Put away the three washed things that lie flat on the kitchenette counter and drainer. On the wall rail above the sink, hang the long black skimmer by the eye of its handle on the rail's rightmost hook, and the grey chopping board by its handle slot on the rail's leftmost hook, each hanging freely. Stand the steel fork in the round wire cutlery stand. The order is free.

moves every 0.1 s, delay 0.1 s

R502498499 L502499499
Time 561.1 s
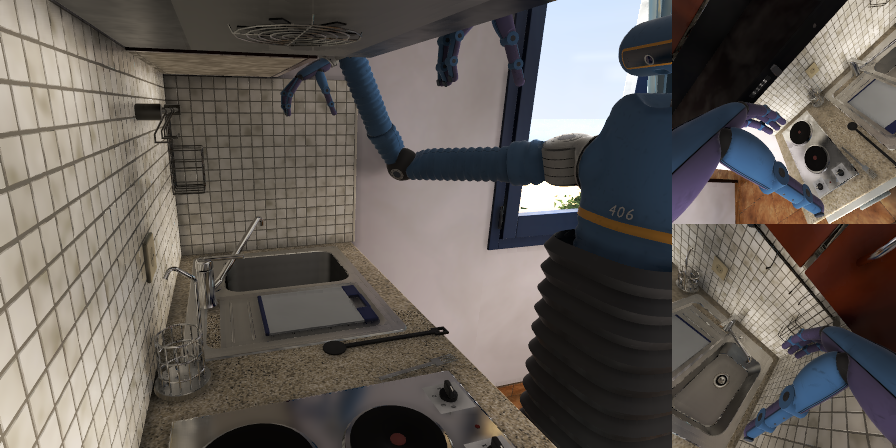C516 R486500562500600500404500472116t515473639i523611642m506611642r489611637e565545615 L563486424500600500596500528116t515527639i523389642m506389642r490388637e639465322

hold
Rr500488501
Rr499450491 L502498499
Ri501500500r500428464
Rr502441437
Rr502474447
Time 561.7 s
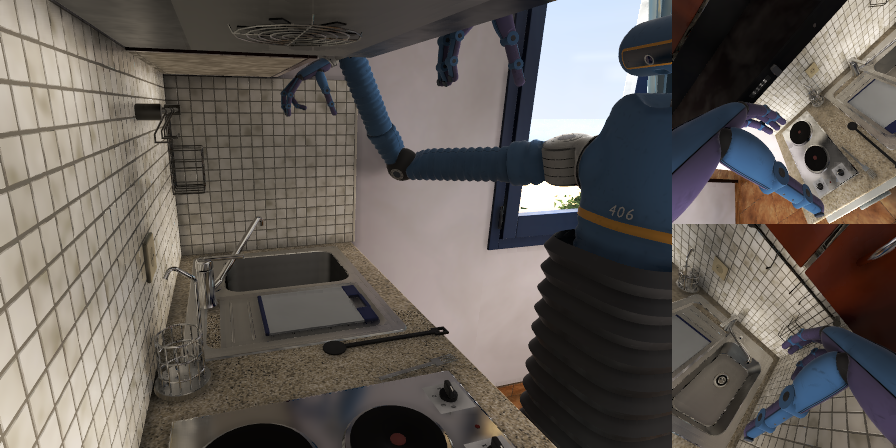C516 R486500562500600500404500472116t515473639i524611642m506611642r490536598e565545615 L563486424500600500596500528116t515527639i523389642m506389642r490388637e639465322

hold
Rr501500493
Rr500500498
R501500495501500501500t500503501i500496500m500496500e502498503
R501504490502499503500t500506502i500493500m500493500e507496509
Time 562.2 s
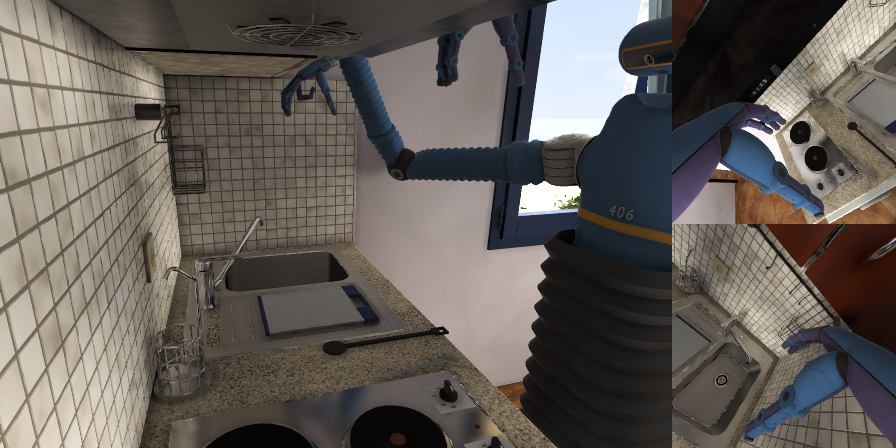C516 R486501561500600500404500472116t515473639i524609642m506610642r491531571e565544615 L563486424500600500596500528116t515527639i523389642m506389642r490388637e639465322

R501511481504499506500t500509502i500491500m500490500e512494515
R500519471507499509500t500511502i500490500m500490500e511497513
R498527460509498511500t500510503i500490500m500490500e504509503 L502499499
R497533451510497513500t500510502i500490500m500490500e498516495
R497536447512497515500t500511500i500490500m500489500
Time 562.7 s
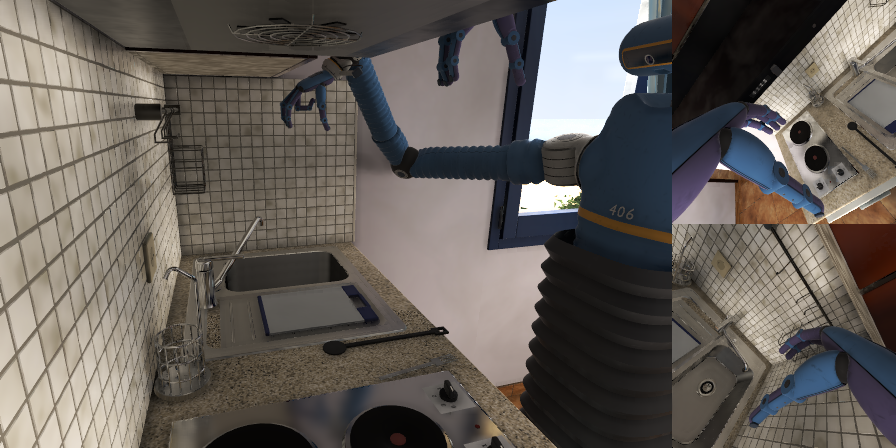C516 R484513545482597514406487468089t515489644i524593642m506593642r491531571e568545619 L563485424500600500596500528116t515527639i523389642m506389642r490388637e639464322

R497538448512497515500t500511499i500489500m500489500
R497535449511496515500i500489500m500489500
R498535450511496515500t500502500i500489500m500490500
R501533450510495515500t500503497i500490500m500490500
R505531447509492515500t500504499i500490500m500490500e492529480
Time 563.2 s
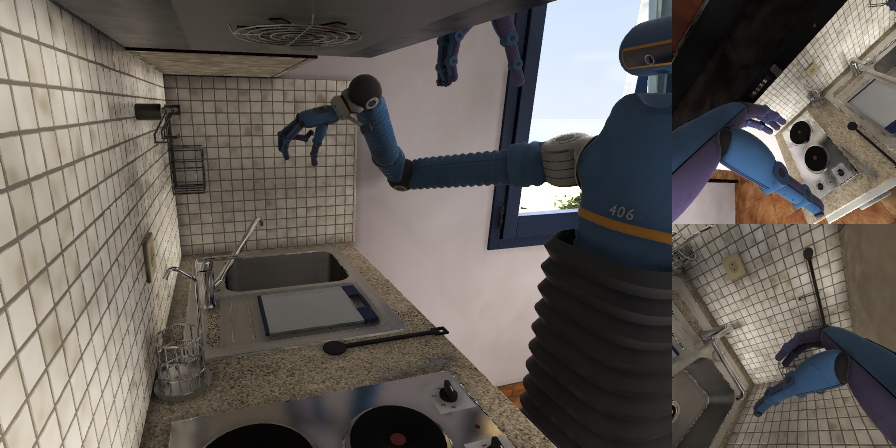C516 R480532518455584531415470457062t515498643i524575642m506576642r491531571e564556611 L563486424500600500596500528116t515527639i523389642m506389642r490388637e639464322

R509528446507489516500t500505500i500490500m500489500
R513525445505486516500t500507501i500489500m500489500
R515522445504484515500t500510501i500489500m500489500
R516521447503483515500t500511501i500495500m500495500
R517520447503482515500t500511501i500497500m500497500
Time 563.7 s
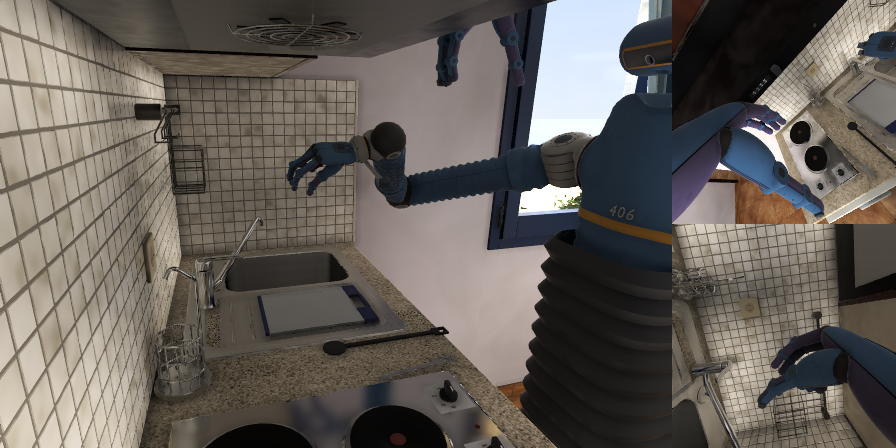C516 R485545489426564523440454435033t515511644i524559642m506559642r491531571e563571602 L563486423500600500596500528116t515527639i523389642m506389642r490388637e638464322

R517519447503481514500t500511501e503521491
R518517446503479514500t500511500e503518492
R520515447502478514500t500504500i499497499m500497499r500500499e503517493
R521513449502477514500t501515500i498491497m500492496r500501497
R520511452503476513500t500501500i500501500m501500500r501500500
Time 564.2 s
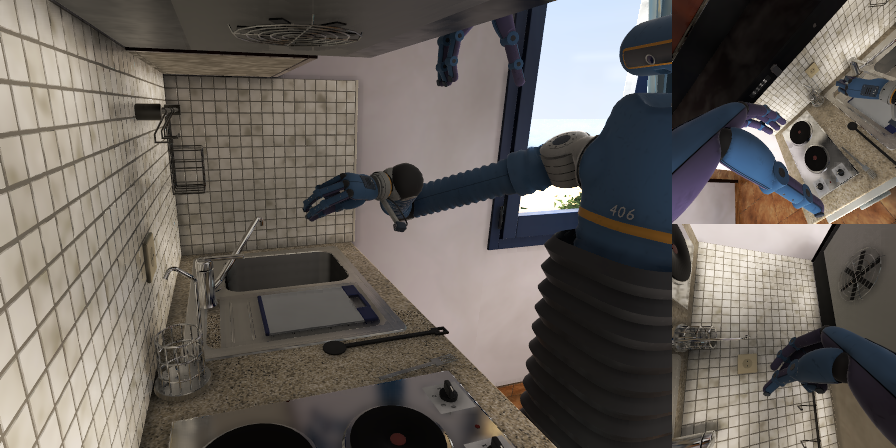C516 R494554459409541493482447417014t515526645i523555641m506555641r491532569e564580598 L563486423500600500596500528116t515527639i523389642m506389642r490388637e638465322

R518510455503476513500t500503499i500501500m500501500r500500501
R516510458503475513500t499495499i501505501m500504502
R514510461505475512500m500502501
R511508465506475512500
R509507470506475512500
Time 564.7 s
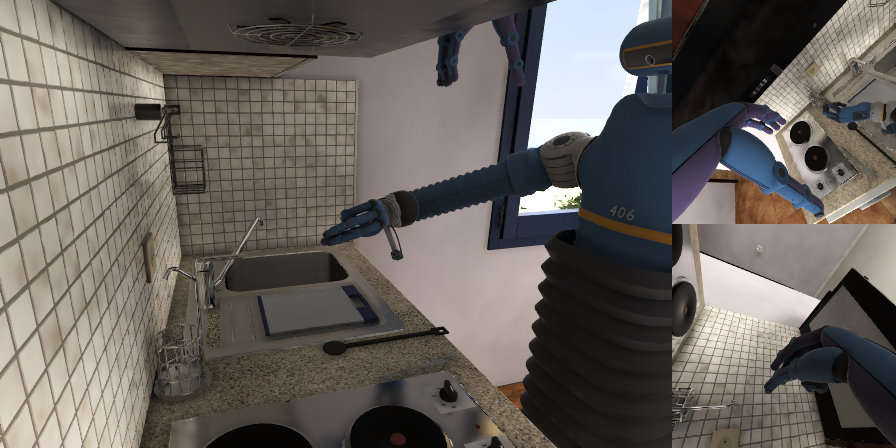C516 R503559434413521455533456416016t515526644i524558642m506558642r491532570e562579596 L563486423500600500596500528116t515527639i523389642m506389642r490388637e638464322

R507508475506476511500
R505506481507477511500t500499500
R503505485509477511500
R502504490510476511500e481439496
R500504494510477511500e483444491
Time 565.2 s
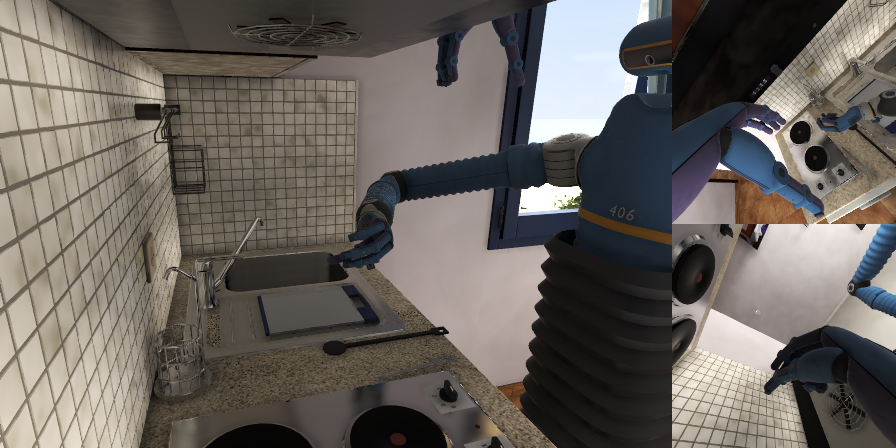C516 R508563422436513424573479435017t515526644i524558642m506558642r491532570e554556595 L563486423500600500596500528116t515527639i523389642m506389642r490388637e638464322

R500504497511478511500e485449488
R501502500511478511500
R502502504512478511500
R502502507513478511500
R504502509513479512500
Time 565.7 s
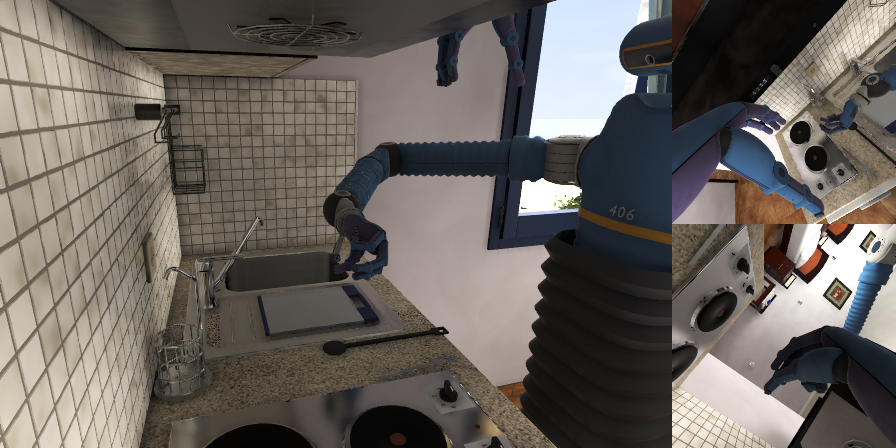C516 R511567422468519407595507469017t515525644i524558642m506558642r491532570e548534589 L563486423500600500596500528116t515527639i523389642m506389642r490388637e638464322

R506502510513479512500
R508503511514479511500
R509504513514480511500
R511505513514480511500
R512506513515480511500e494472478
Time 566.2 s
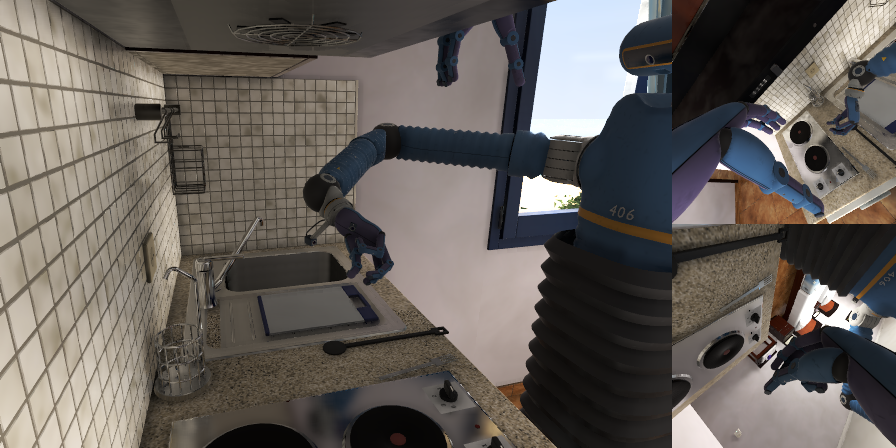C516 R518573429499538408594531512017t515525644i524558642m506558642r491532570e546520582 L563486423500600500596500528116t515527639i523389642m506389642r490388637e639464322

R513506514515480511500e495471478
R515507514515479512500
R516508513515480512500
R516510513516481512500
R517511514516481512500
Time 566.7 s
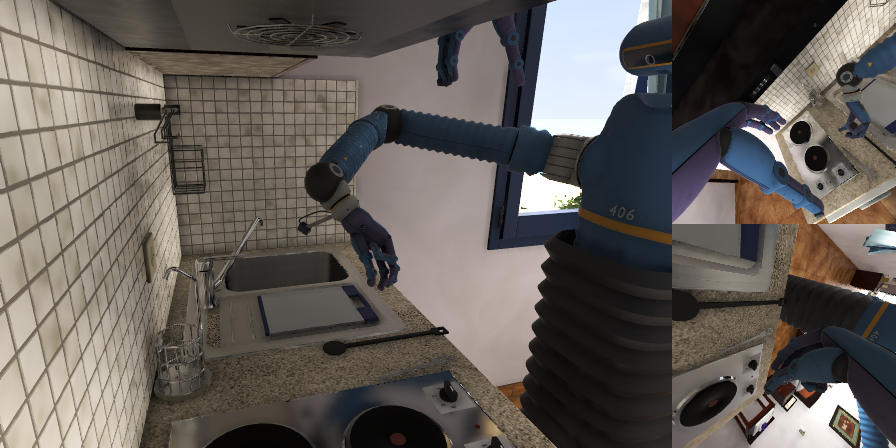C516 R527581438520563425574541554017t515525644i524558642m506558642r491532570e544506572 L563486423500600500596500528116t515527639i523389642m506389642r490388637e639464322

R519512513516480512500
R520512513515480512500e498476472
R520512513515480513500
R521511512514480513500
R522511510513480513500
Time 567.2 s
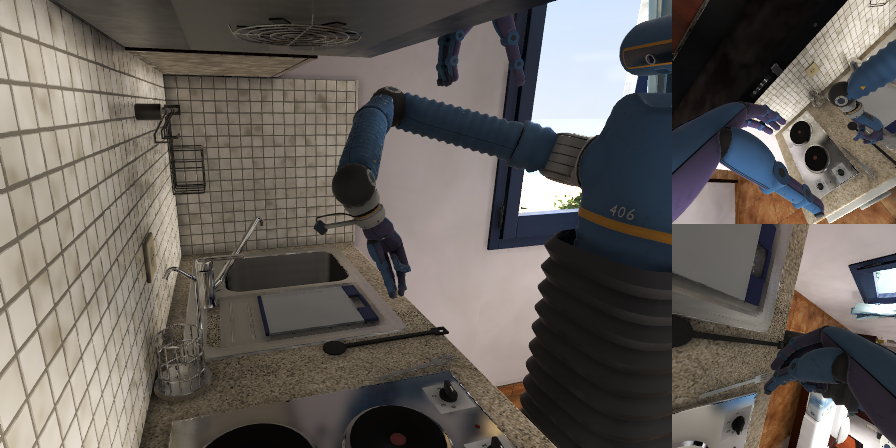C516 R537590447525585454538535586017t515525644i524558642m506558642r491532570e544494560 L563486423500600500596500528116t515527639i523389642m506389642r490388637e639464322

R522511510513480513500
R523511510512480514500e502479469
R524512510512479514500e503479467
R524512510512479514500e503481465
R523513510511481513500
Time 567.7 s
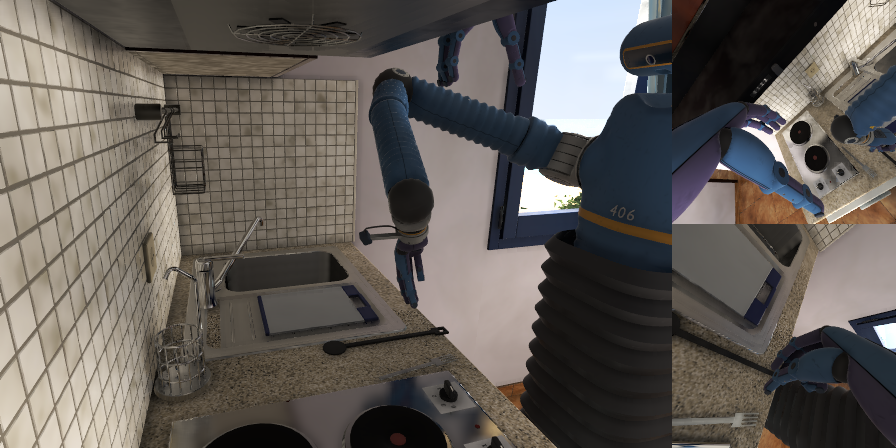C516 R549598454514598483494518598017t515525644i524558642m506558642r491532570e546483545 L563486423500600500596500528116t515527639i523389642m506389642r490388637e638464322

R521513509510483512500
R516515508508486509500
R511518506505491506500
R507519504503495503500
R503518503
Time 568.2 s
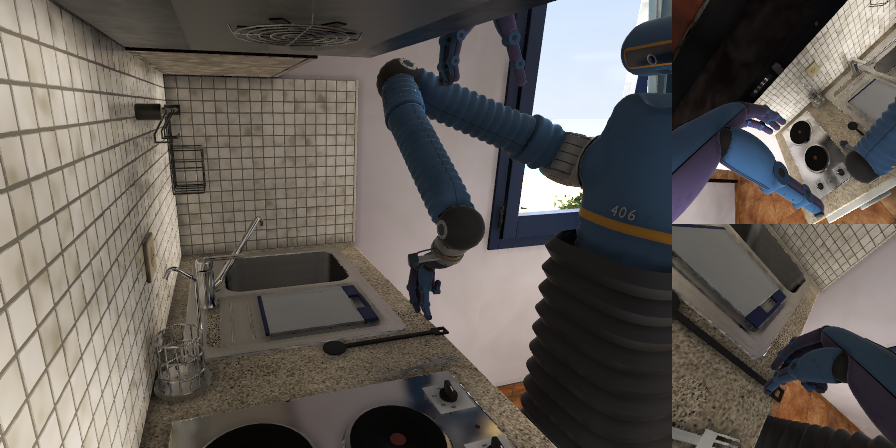C516 R555608458502600497471504596017t515525644i524558642m506558642r491532570e546481532 L563486423500600500596500528116t515527639i523389642m506389642r490388637e638464322

R501514501
R501509501
R501504501
hold
hold
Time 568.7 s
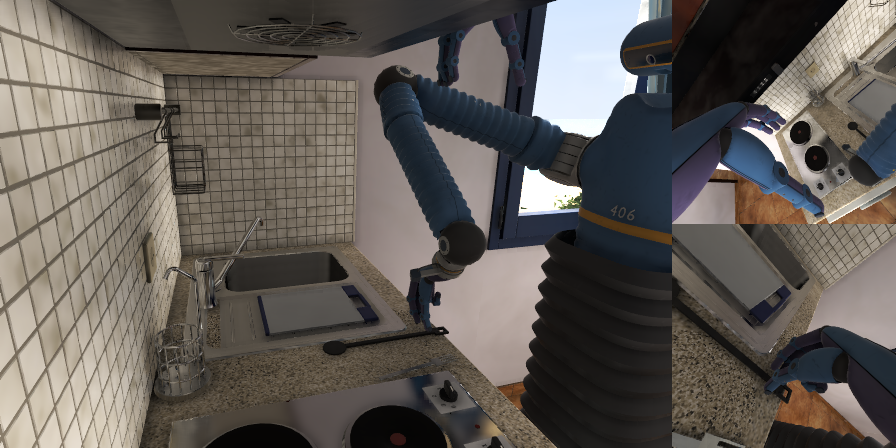C516 R555613458501600497471503596017t515525644i524558642m506558642r491532570e544485530 L563486423500600500596500528116t515527639i523389642m506389642r490388637e639464322

hold
hold
hold
R501498502
R501497502
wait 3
R501500502
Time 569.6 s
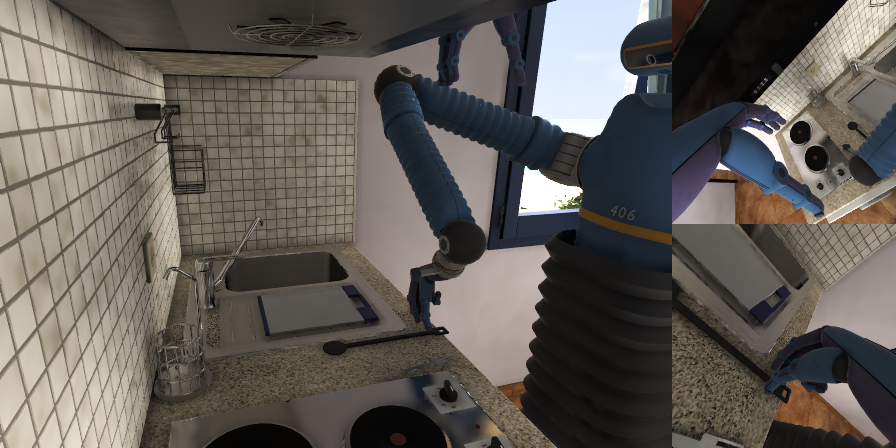C516 R555613458502600497471503596017t515525644i524558642m506558642r491532570e544485530 L563486423500600500596500528116t515527639i523389642m506389642r490388637e638464322

R501502504
R501503505
R501504505e496510504
R501504504e495513506
R501504503e495515506
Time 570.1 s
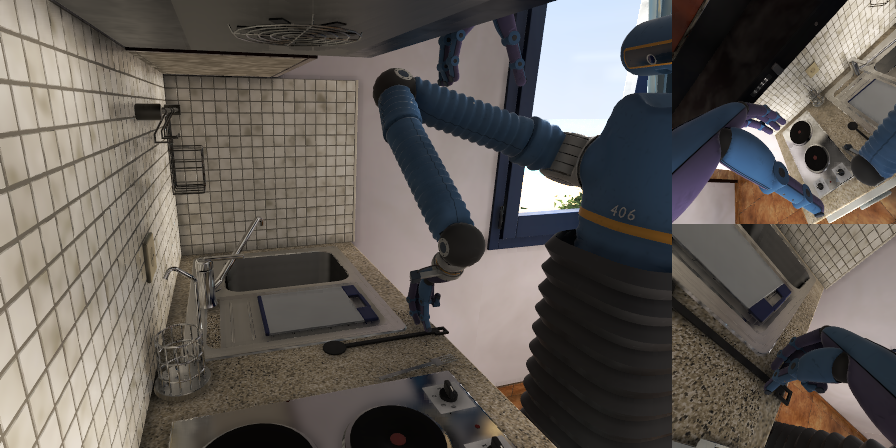C516 R556615460502600497471503596017t515525644i524558642m506558642r491532570e543488532 L563486423500600500596500528116t515527639i523389642m506389642r490388637e638464322

R501504501e495516505
R501504501e496513502
R501504501
R500504501
R501505501
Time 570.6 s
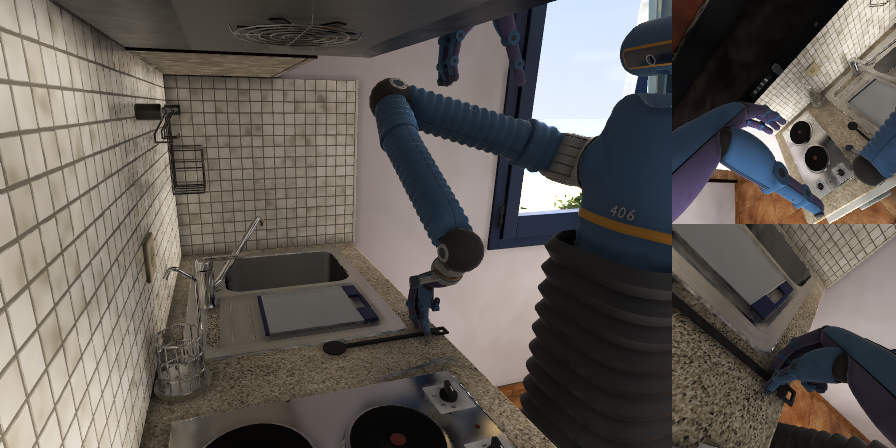C516 R556618460502600497471503596017t515525644i524558642m506558642r491532570e542492533 L563486423500600500596500528116t515527639i523389642m506389642r490388637e638464322

R501504501
R501504501
R501499501i500500501
R501498501
hold
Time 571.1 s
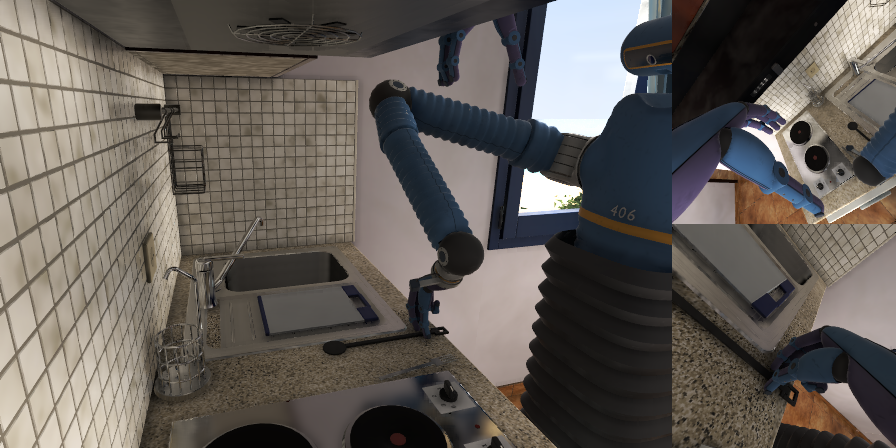C516 R556619460501600497471503596017t515525644i524558642m506558642r491532570e542493533 L563486423500600500596500528116t515527639i523389642m506389642r490388637e638464322

hold
Rt500499500
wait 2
R505499502
R511499504
R518499506
R524499507
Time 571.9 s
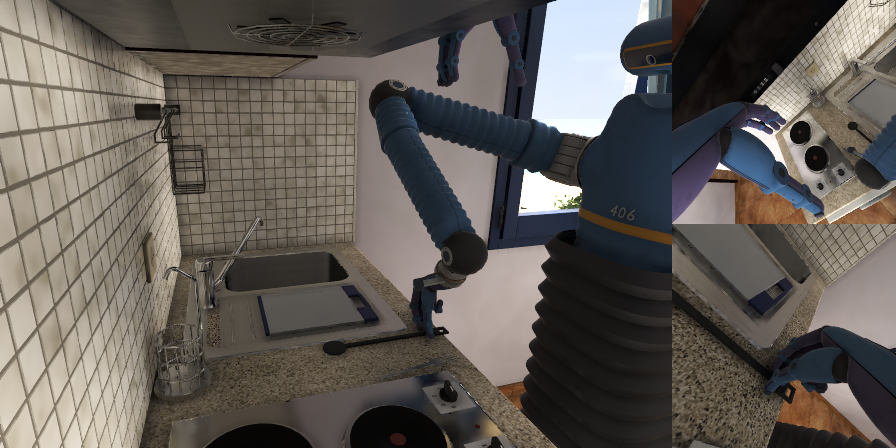C516 R560619461501600497471503596018t515525644i524558642m506558642r491532570e542493533 L563486423500600500596500528116t515527639i523389642m506389642r490388637e638464322

R527499508
R528499509
R527499509e500500496
R527499509i501500499
R523499508
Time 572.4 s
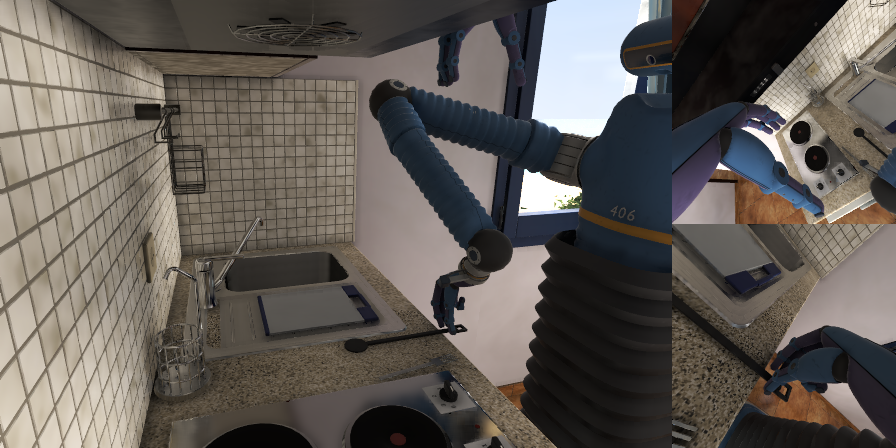C516 R574619465501600497471503596018t515525644i524558642m506558642r491532570e542493531 L563486423500600500596500528116t515527639i523389642m506389642r490388637e638465322

R517499506i500501500
R506501503t499500500i499500501
R495502500t499501500
R487502497
R485502497
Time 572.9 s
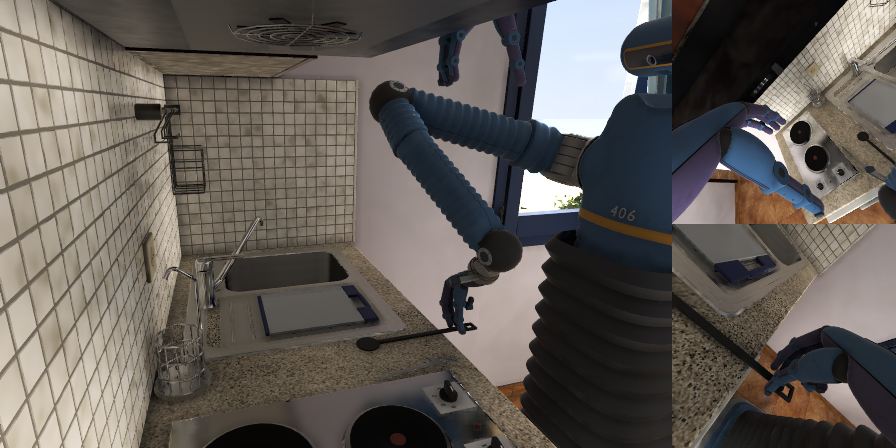C516 R575620465502600497471503596018t514525644i523558643m506558642r491532570e541494531 L563486423500600500596500528116t515527639i523389642m506389642r490388637e638465322

R489501498t501501500
Rt501500500
hold
hold
Rt500503500i500497500m500497500
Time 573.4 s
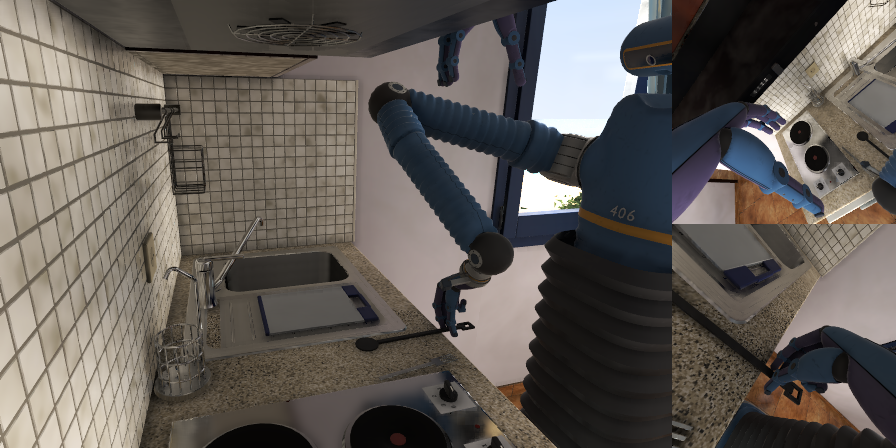C516 R572621465502600497471503596018t515525644i523558643m506558642r491532570e541495531 L563486423500600500596500528116t515527639i523389642m506389642r490388637e638465322

Rt500505500i500494500m500495500
R500499501m500495500
Rt500501500i500499500m500499500
Rt501508500i499497498m500497498r500500499
Rt501517499i499493496m499494496r500500496
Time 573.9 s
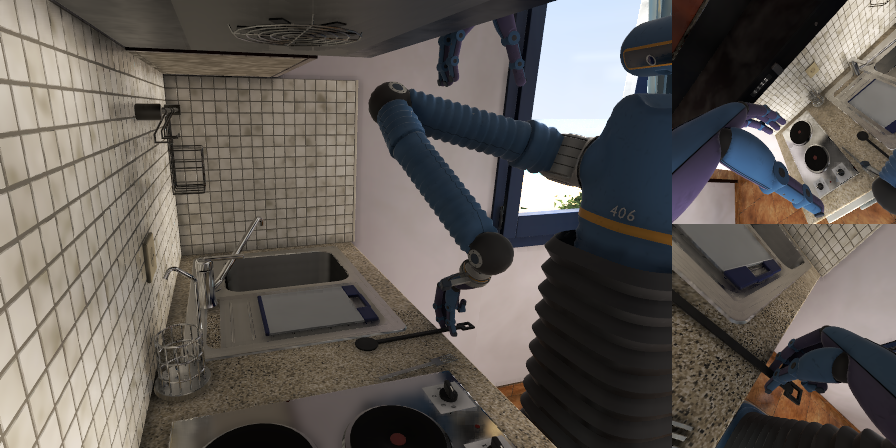C516 R572621465502600497471503596012t515527644i523554643m506555642r491532570e541495531 L563486423500600500596500528116t515527639i523389642m506389642r490388637e638465322

Rt502524498i498490495m499491495
Rr500500496
Ri498489496m500490496r500501496
hold
Rm500489495r500501497
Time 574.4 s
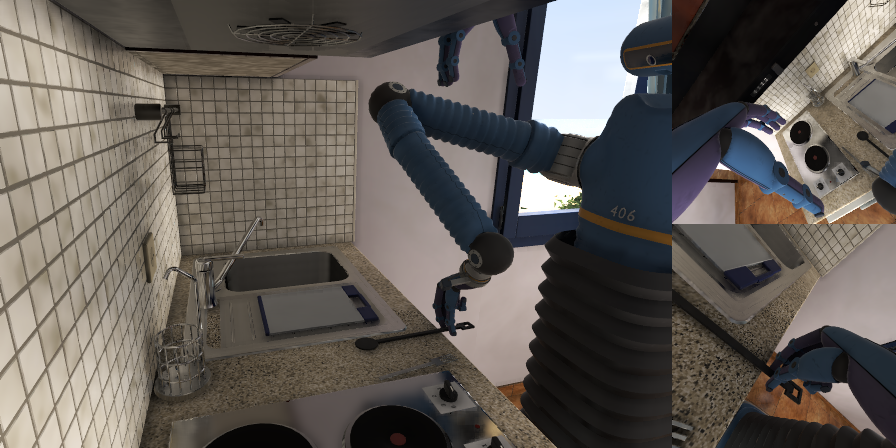C516 R572620465502600497471503596009t514530644i524554642m506554642r491532563e541495531 L563486423500600500596500528116t515527639i523389642m506389642r490388637e638465322

Rr500501497
hold
Rr500501497
hold
R501498501r500502498
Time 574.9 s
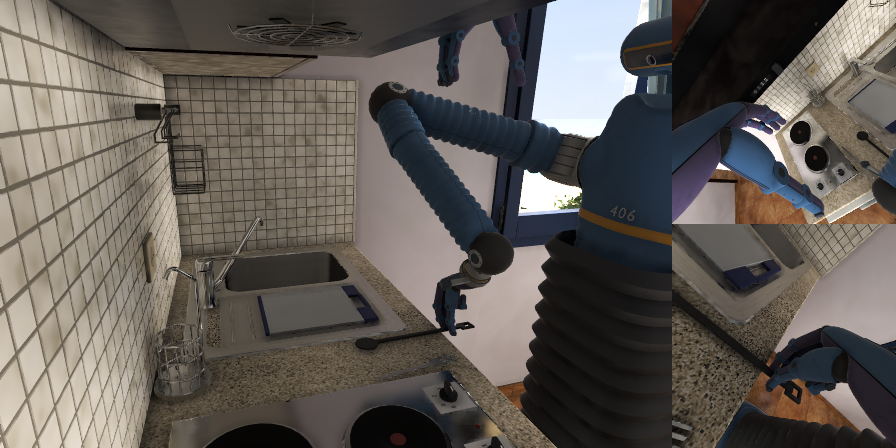C516 R572620465502600497471503596009t515530644i524553642m507554642r491534559e541495531 L563486423500600500596500528116t515527639i523389642m506389642r490388637e638465322

R501496501
R500491501
R499484500499501499500
R496479499498503498500
R491474497495507496500e504490523
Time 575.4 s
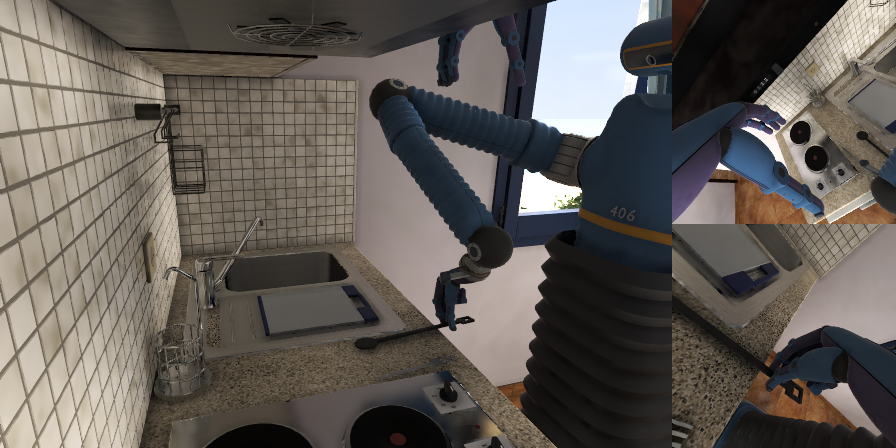C516 R571615464503600496473505596008t515530644i524554643m507554642r491536558e542491535 L563486423500600500596500528116t515527639i523389642m506389642r490388637e638465322

R485471494492512493500e504493534
R480469492490516489500e503501544
R476469491488519487500e504506545
R472468489487519488500
R470467488487519489500
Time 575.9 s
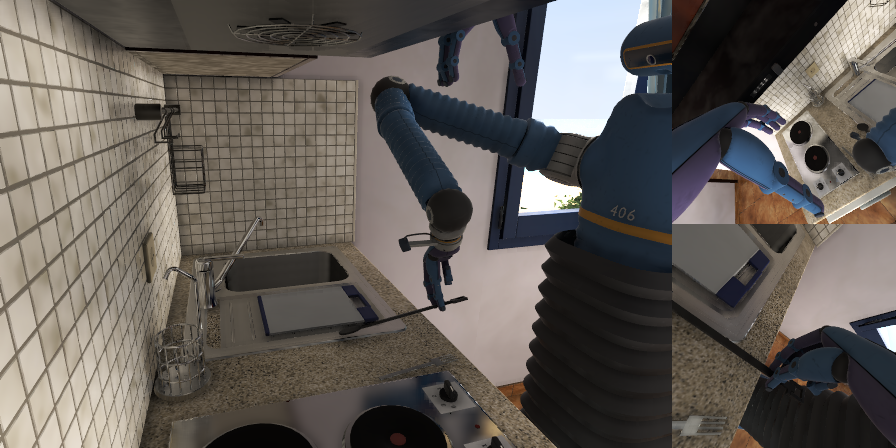C516 R561599458517595475505525597008t515530644i524554643m507554642r491536558e544490556 L563486423500600500596500528116t515527639i523389642m506389642r490388637e638465322

R468466488486519489500
R466465487485520489500
R464464487485520490500e504513528
R462463487485520491500e504511523
R460464489485519492500e504512522
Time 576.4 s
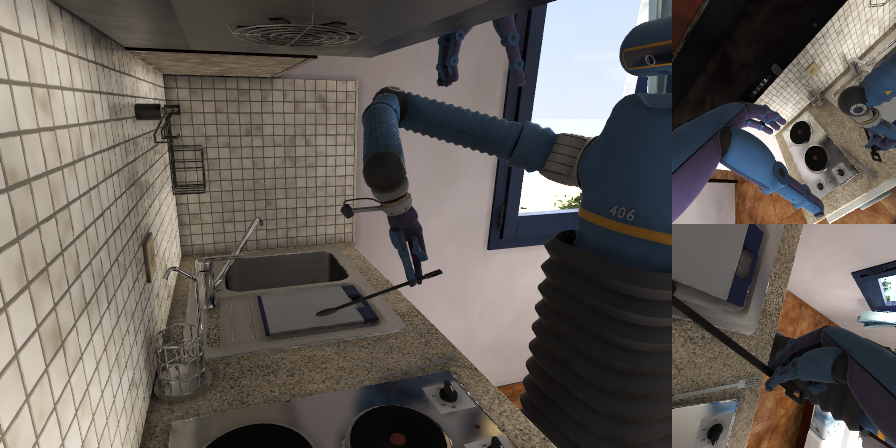C516 R541579449520580444545543578008t515530644i524554643m507554642r491536558e547496573 L563486423500600500596500528116t515527639i523389642m506389642r490388637e638464322

R459466490485518493500e503514519
R457466492485519494500e503513517
R455466494485519494500t502521498i497488495e502513514
R455466496485518494500e502513513
R456468498485518495500e502513512
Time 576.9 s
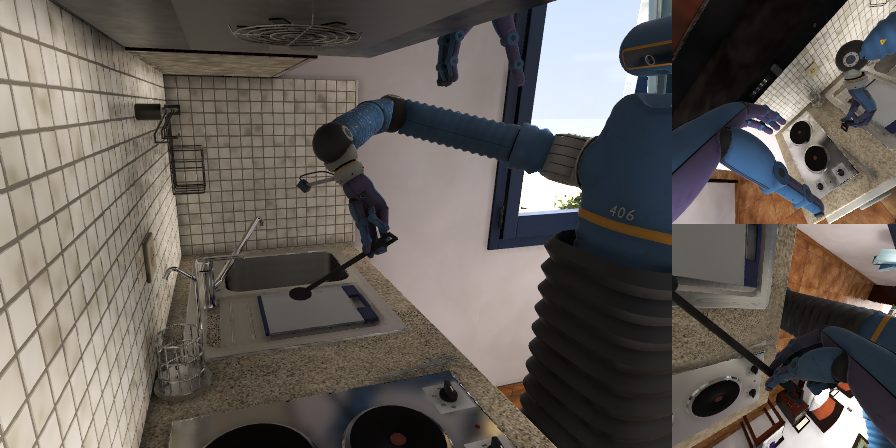C516 R516560443505560420573552544008t516530644i524554643m507553642r491536558e549502582 L563486423500600500596500528116t515527639i523389642m506389642r490388637e639464322

R456470501486518496500e502512511
R454471505486518496500e502513511
R452472509486519496500t501521498m499491496e503512512
R452473511486519497500
R453473513487519497500
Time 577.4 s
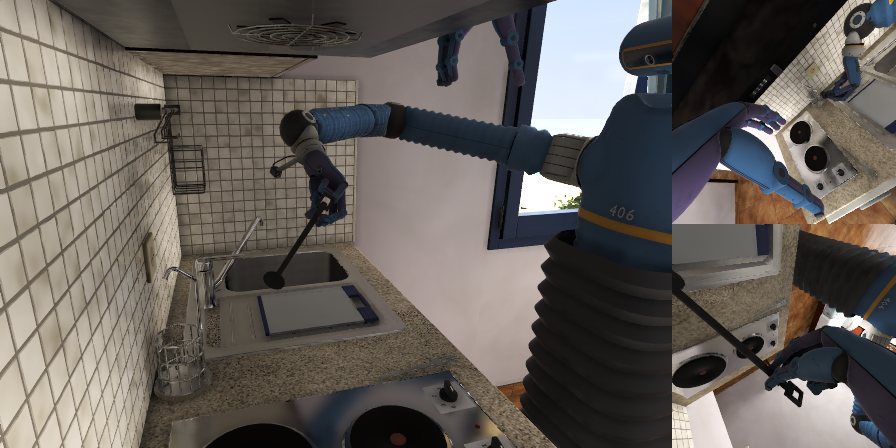C516 R489545446480539410586551503008t516531645i524554643m506554642r491536558e551507590 L563486423500600500596500528116t515527639i523389642m506389642r490388637e639464322

R454475515487518497500
R455477519487518498500
R456479524487518498500
R458481528488518498500
R459484531489518498500t500520498i497487494e505511512
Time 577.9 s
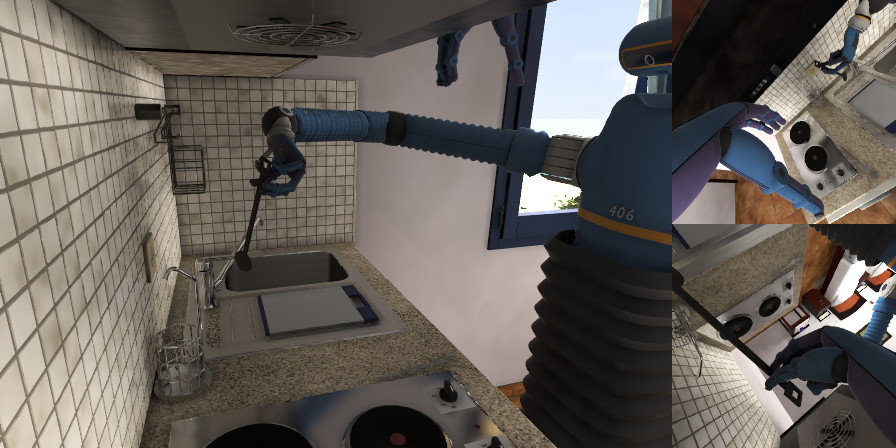C516 R462533457452520415583542463008t516531645i524554643m506554642r491536558e553514597 L563486424500600500596500528116t515527639i523389642m506389642r490388637e639464322

R461484532489517498500e505510511
R461485534489517498500e505509510
R462486536489518498500
R464487538489518498500
R468489541490517498500
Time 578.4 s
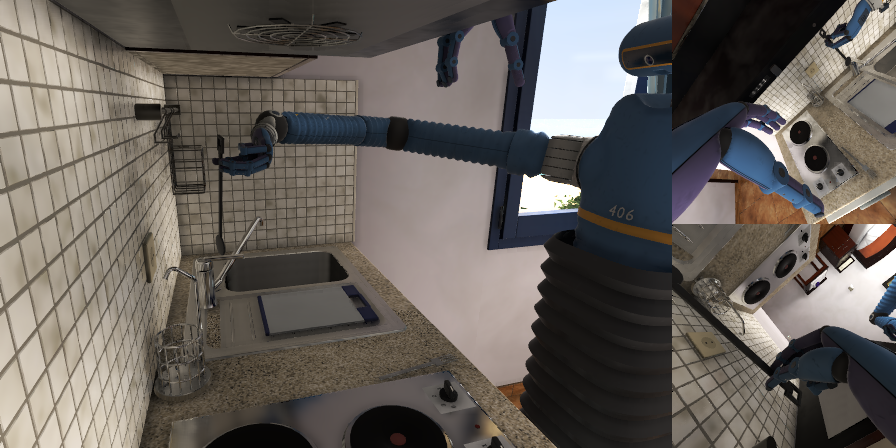C516 R438525477427508432567527431008t515531645i523554643m506554643r491536558e557518604 L563486423500600500596500528116t515527639i523389642m506389642r490388637e639465322

R472494545491516498500
R475494549490516498500
R477496549490516498500
R477496549491516498500
R477497547492515498500
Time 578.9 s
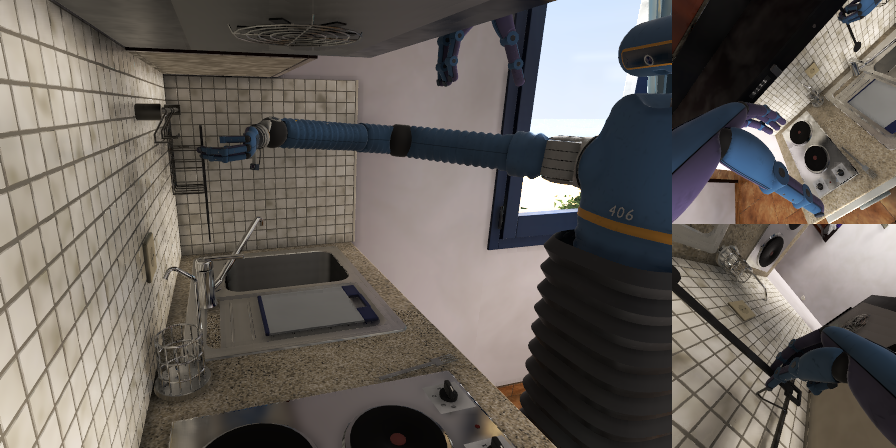C516 R422523505411502455545510411008t515531645i523554643m506554643r491536558e562525612 L563486424500600500596500528116t515527639i523389642m506389642r490388637e639465322

R478497544493513499500e504509506
R480500538494511499500e501508502
R483502534495508499500
R486504528497505500500
R489507522
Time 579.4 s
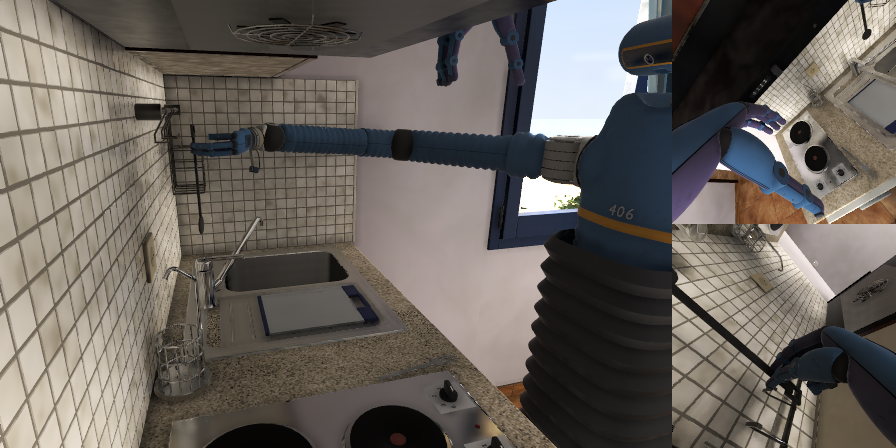C516 R411525526404501471529500404008t515531645i523554643m506554643r491536558e564529615 L563486423500600500596500528116t515527639i523389642m506389642r490388637e639464322

R492506516
R495505511
R497501506
hold
R501498500
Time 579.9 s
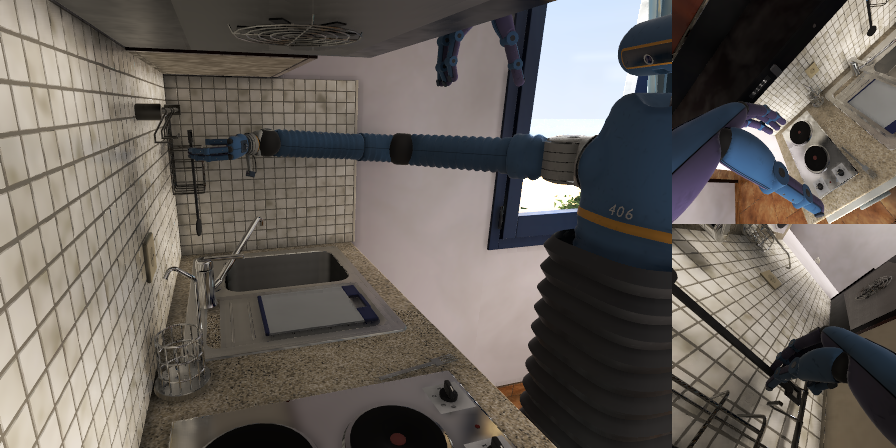C516 R407528532404500471529500404008t515531645i523554643m506554643r491536558e564531615 L563486424500600500596500528116t515527639i523389642m506389642r490388637e639464322

hold
hold
hold
hold
R502497498t501520498i498488495m499489494
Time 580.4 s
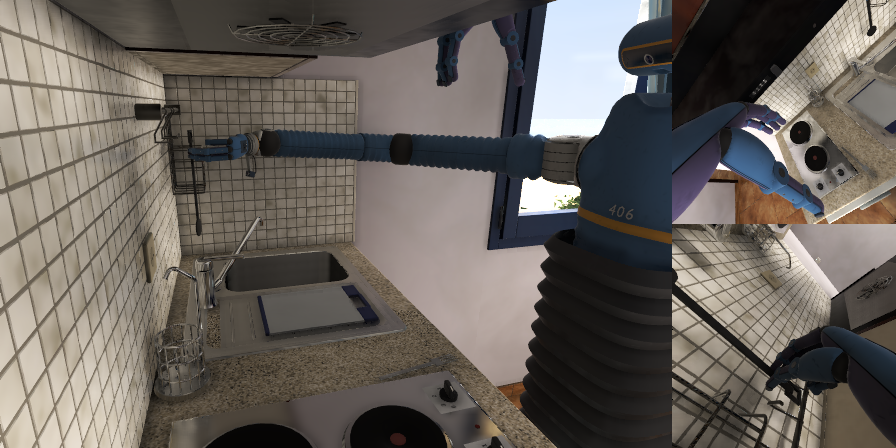C516 R407528532404500472528500404008t515531645i523554643m506554643r491536558e564531615 L563486424500600500596500528116t515527639i523389642m506389642r490388637e639464322

R503496497
hold
hold
hold
hold
R501497500
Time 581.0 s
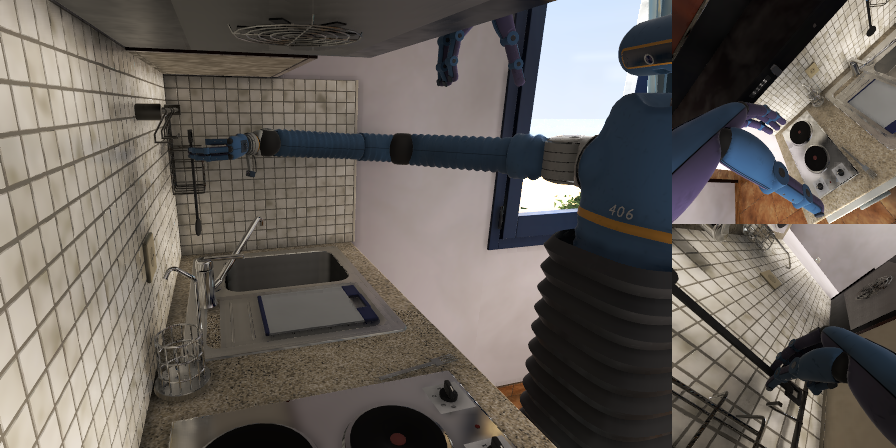C516 R407528532404500472528500404008t514531644i523554643m506554643r491536558e564531615 L563486424500600500596500528116t515527639i523389642m506389642r490388637e639464322

R499497501
R498497502
R497498502
R497498502
R498498502501500501500
